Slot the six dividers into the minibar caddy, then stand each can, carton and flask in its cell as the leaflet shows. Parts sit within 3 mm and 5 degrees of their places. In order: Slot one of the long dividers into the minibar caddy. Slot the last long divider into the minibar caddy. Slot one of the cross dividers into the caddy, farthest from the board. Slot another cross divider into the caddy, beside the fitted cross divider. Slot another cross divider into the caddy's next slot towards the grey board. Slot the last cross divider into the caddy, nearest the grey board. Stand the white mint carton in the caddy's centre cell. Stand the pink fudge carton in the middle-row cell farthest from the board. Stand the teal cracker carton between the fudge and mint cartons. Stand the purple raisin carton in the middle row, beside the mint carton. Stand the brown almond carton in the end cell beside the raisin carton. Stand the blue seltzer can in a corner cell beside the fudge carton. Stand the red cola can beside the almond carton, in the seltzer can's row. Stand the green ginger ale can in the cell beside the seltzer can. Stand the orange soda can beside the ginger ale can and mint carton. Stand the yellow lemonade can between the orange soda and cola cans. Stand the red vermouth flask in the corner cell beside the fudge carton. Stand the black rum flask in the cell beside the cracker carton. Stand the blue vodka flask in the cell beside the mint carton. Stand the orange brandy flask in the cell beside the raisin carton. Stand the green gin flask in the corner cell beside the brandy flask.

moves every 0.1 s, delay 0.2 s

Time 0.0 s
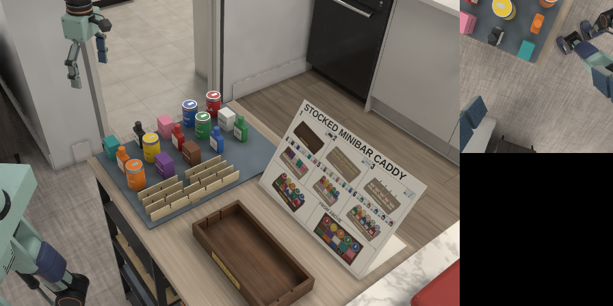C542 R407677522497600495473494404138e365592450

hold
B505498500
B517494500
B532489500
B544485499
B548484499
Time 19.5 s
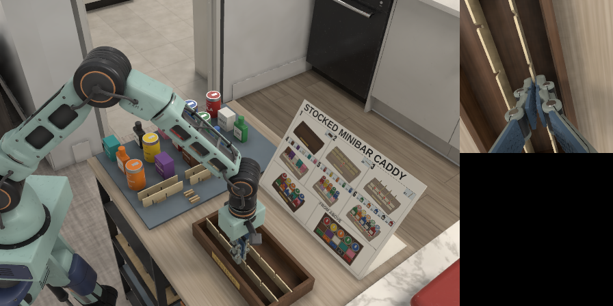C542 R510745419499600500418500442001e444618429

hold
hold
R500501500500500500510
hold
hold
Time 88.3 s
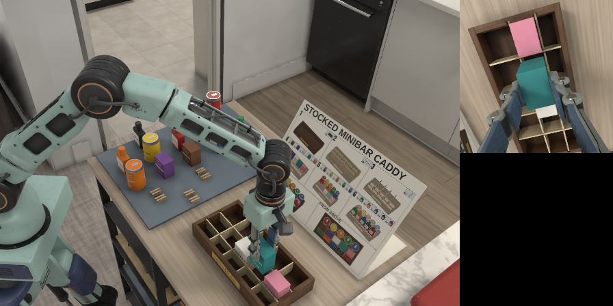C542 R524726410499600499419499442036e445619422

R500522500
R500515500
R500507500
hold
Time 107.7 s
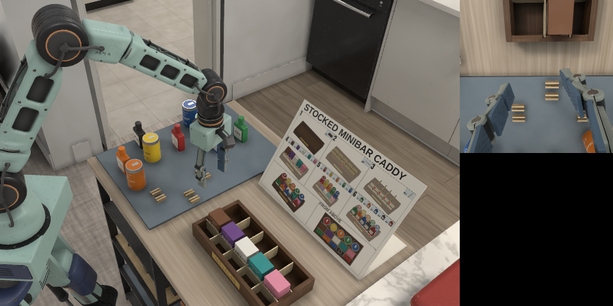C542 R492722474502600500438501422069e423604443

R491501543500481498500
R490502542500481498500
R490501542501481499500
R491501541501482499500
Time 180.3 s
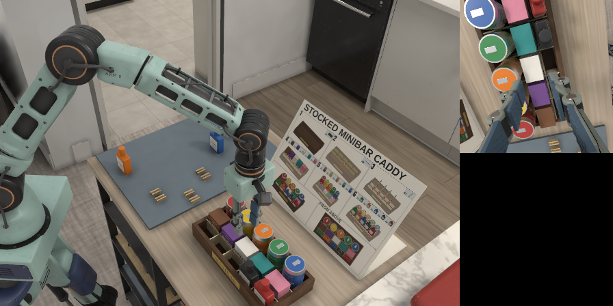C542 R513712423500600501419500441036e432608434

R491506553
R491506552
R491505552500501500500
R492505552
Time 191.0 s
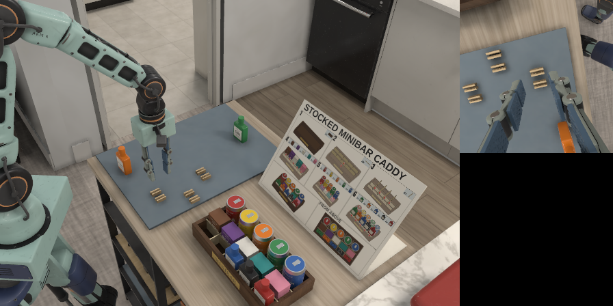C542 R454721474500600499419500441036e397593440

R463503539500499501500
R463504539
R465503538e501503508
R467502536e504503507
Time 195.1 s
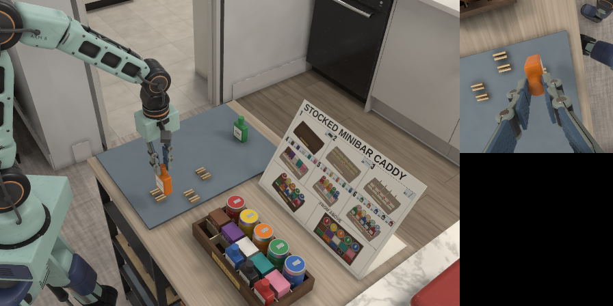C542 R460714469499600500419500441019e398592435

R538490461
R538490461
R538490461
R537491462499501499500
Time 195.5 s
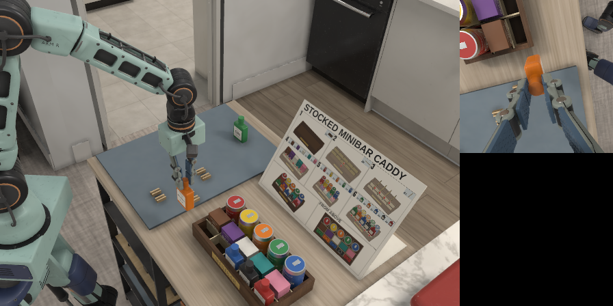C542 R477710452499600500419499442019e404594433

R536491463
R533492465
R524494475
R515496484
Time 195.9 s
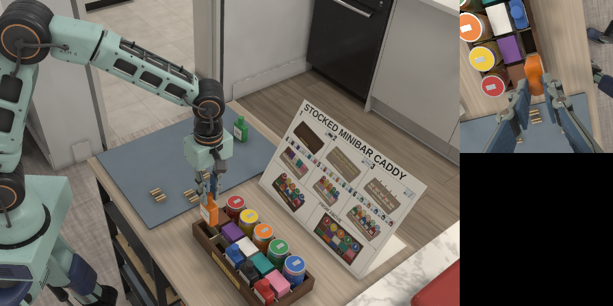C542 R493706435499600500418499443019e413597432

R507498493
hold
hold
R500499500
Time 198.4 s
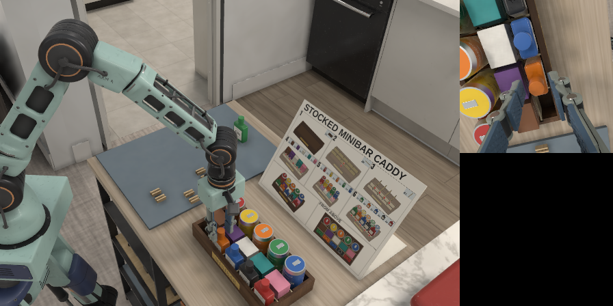C542 R499731429500600500418500443036e430606433

R500483500
R500470502500499500500
R501462508500497499500
R503467524500493499500
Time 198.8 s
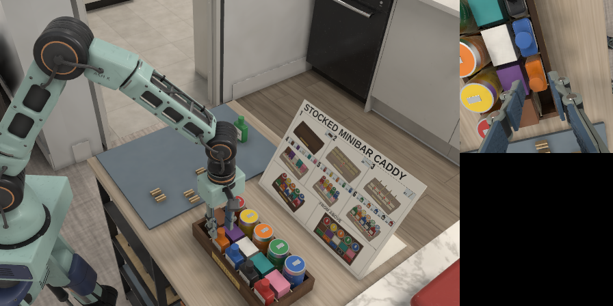C542 R499726429500600500418500443036e428605432

R505479541500489499500
R508492550499485498500
R507501551499482497500
R506505547500482497500
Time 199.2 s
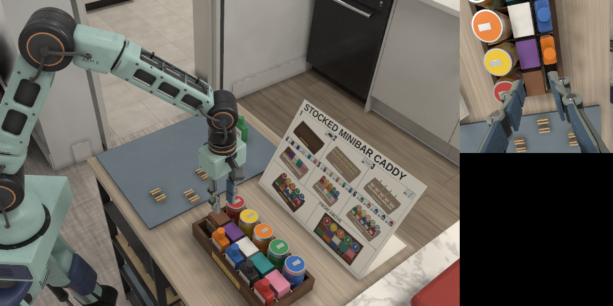C542 R500714442502600500425502433036e422601434

R506504545500482497500
R506504543500482497500
R506504542500482497500
R505504540500482497500
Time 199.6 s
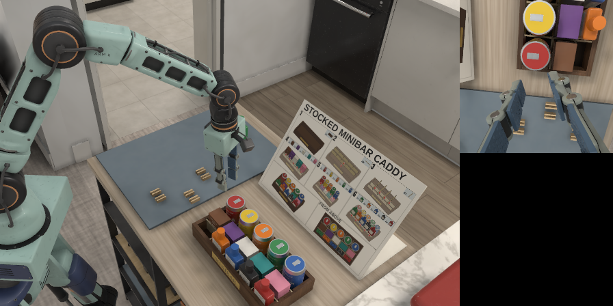C542 R503715462506600500447503416036e424604440

R505503539500482496500
R505504540500482496500
R505504537500483497500
R505504538500482497500
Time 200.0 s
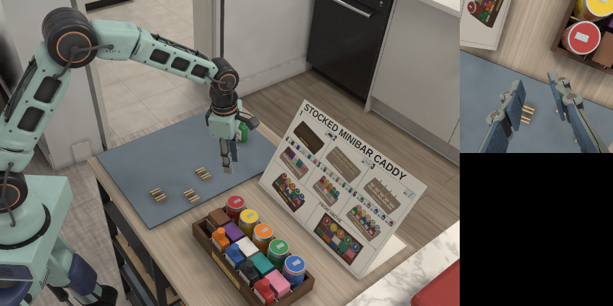C542 R505717480511599502472504404036e426607446

R505503538500482497500
R505503539500482497500
R505504539500482496500
R506504540500482496500
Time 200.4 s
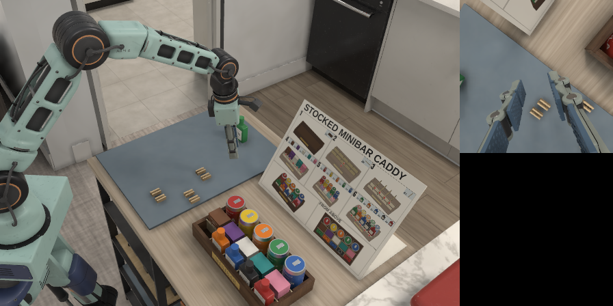C542 R508719496513599504498504400036e429611451

R505503541500482497500
R506504542500482497500
R506505544500482497500
R506505546500482496500
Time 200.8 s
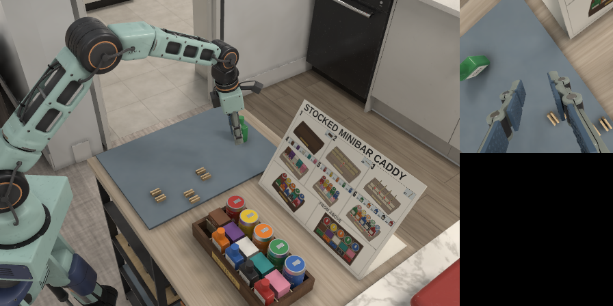C542 R510720514516598508525503403036e433618458

R506504548500482496500
R506504548501483497500
R506505544501486498500
R505504533500491498500
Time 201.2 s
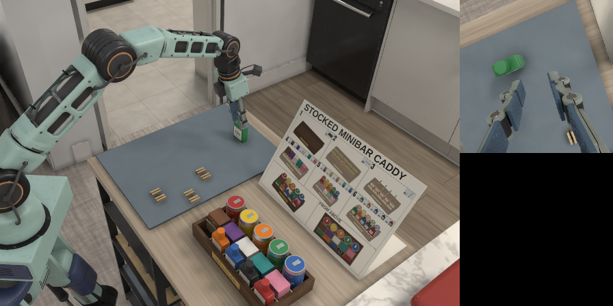C542 R512722534518598511551501414036e437628467

R503502521500495498500
R501500510
R501500503501499499500
hold
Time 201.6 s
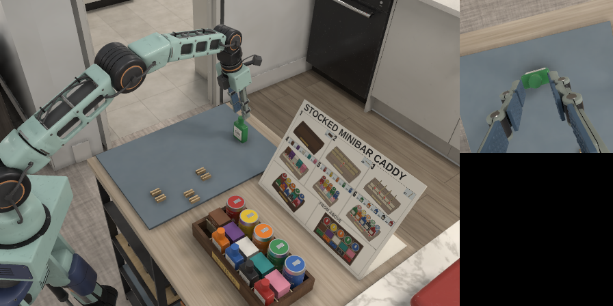C542 R514724546518597513561499421036e440641475

hold
R500503500
R500508500
R500515500
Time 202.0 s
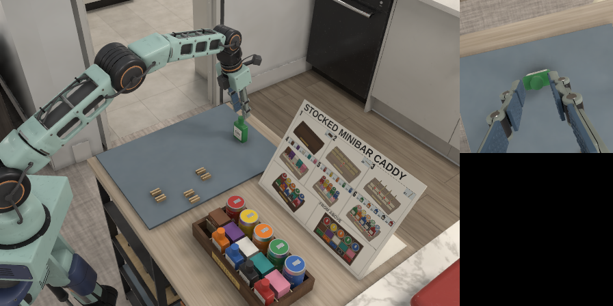C542 R514724547519597514561499421036e440641475

R500518500
R500516500
R499511500
R500505500
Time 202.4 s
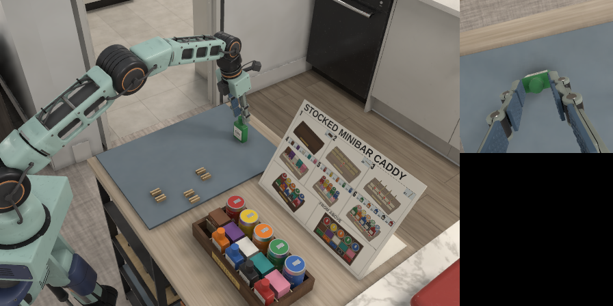C542 R514730547519597514561500421036e441643475

hold
hold
hold
R500500500500500501473
hold
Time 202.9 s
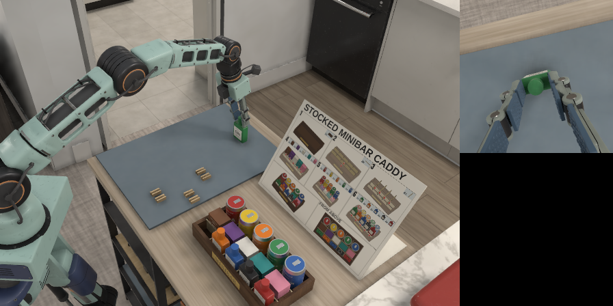C542 R514732547519597514561500421036e441644476

hold
hold
hold
hold
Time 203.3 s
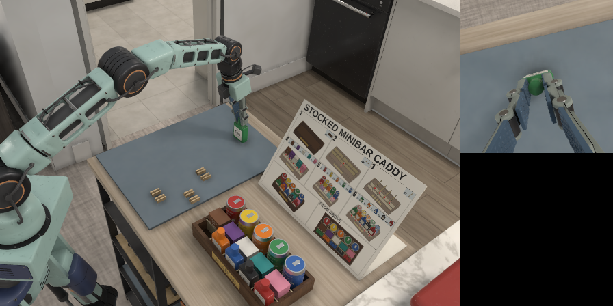C542 R514732547518597514561500421019e441644476

R499496497
R498490493
R496482483
R492479468
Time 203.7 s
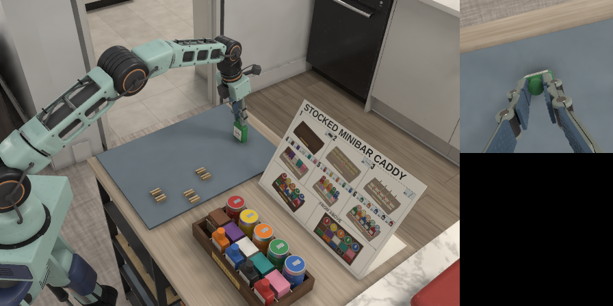C542 R514731546518597514561500421019e441643475

R490478457500500500500
R489480451
R488483448
R487485448499501501500
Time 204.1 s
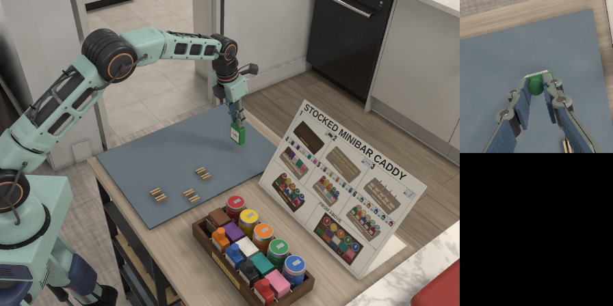C542 R511723531519597515561500421019e438628466

R488486448
R488487448499501501500
R488488447
R487488447499501500500
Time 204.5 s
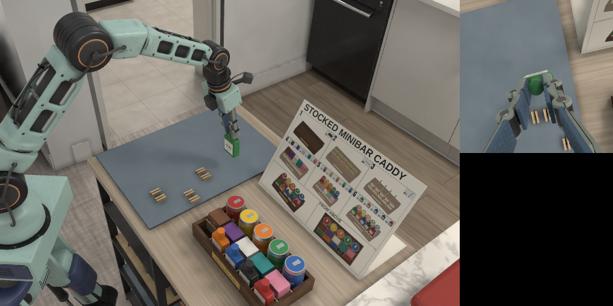C542 R505716509519597515560500420019e430612451

R487488447
R488488446499501501500
R488489447
R488490448499501501500
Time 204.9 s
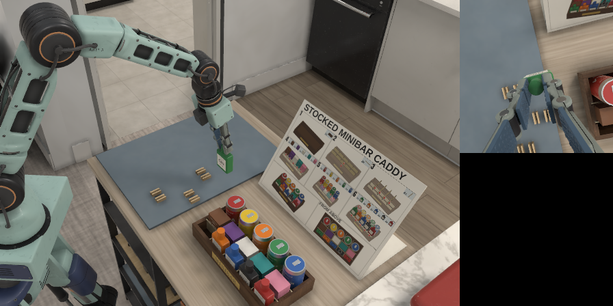C542 R500711486520597514559500419019e421602438

R488490448
R488490446
R488491447
R489493450500501500500
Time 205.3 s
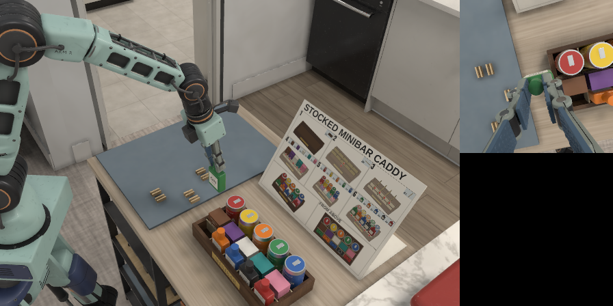C542 R494706463520597514558500419019e410595428

R491497460
R494501472
R497503484
R499502494
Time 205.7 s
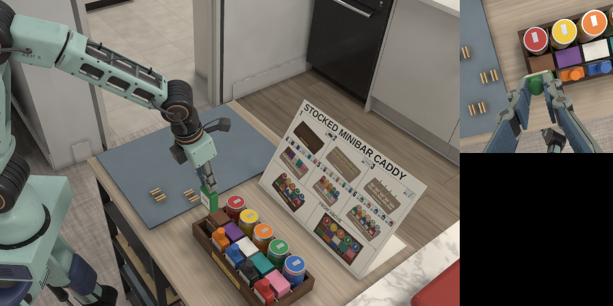C542 R490704444520597514558500418019e401592422

hold
R500500500499500500500
hold
hold
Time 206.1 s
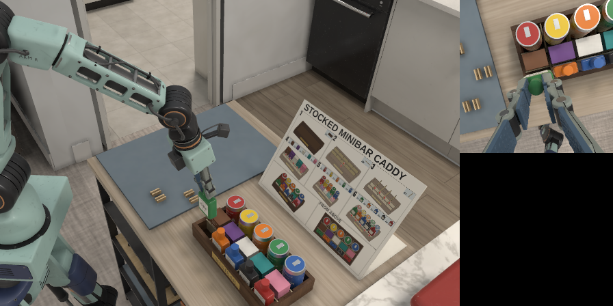C542 R489705441520597514558500418019e400592421

R500505500500500501500
R500512500
R501521500
R500528500
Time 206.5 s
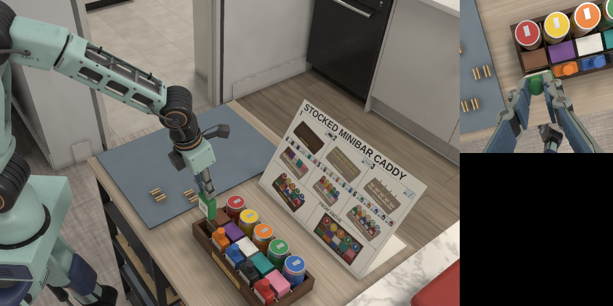C542 R489706441519597513558500418019e401592421

R500531500
R500532500
R500531500
R499530500
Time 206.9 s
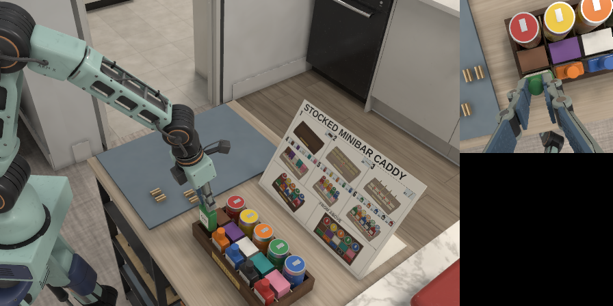C542 R490719441519597513558500418019e408594421

R500523500
R500515500
R499507500
hold
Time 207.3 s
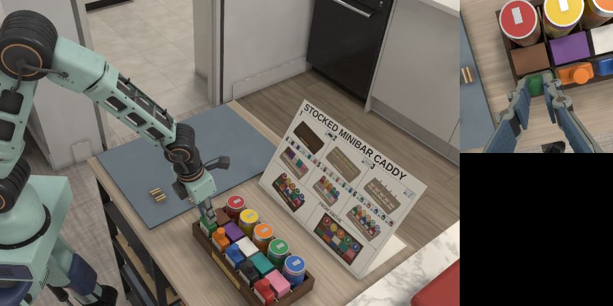C542 R490730441519597513558500418019e416598421

hold
R500500500500501501540
R500500500500501500540
R500500500500500500540
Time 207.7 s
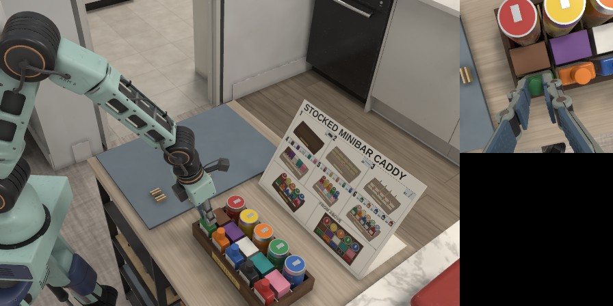C542 R489731441519597513558500418019e417598421

R500500500500500500534
hold
hold
hold
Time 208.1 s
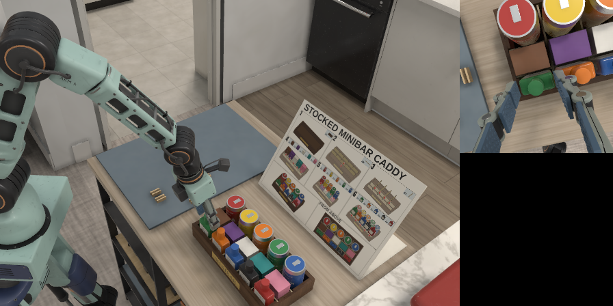C542 R490731441519597513557500418058e418598421

hold
R500496500
R500488500
R500475500
R499462499
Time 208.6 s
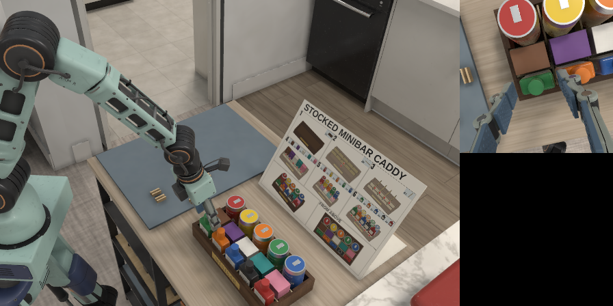C542 R489730441519597513557500418060e417598421

R495453498
R487451497
R476459495
R466472493
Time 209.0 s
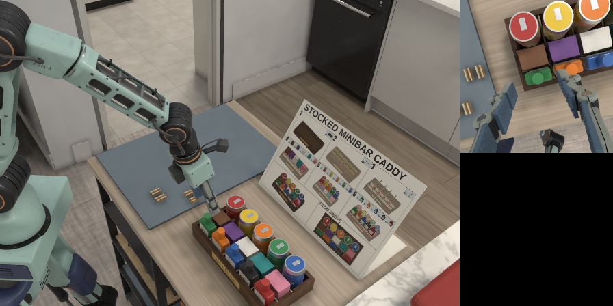C542 R488713440519597513557500418060e406594421

R467484493
R475492494
R486497496
R494500498
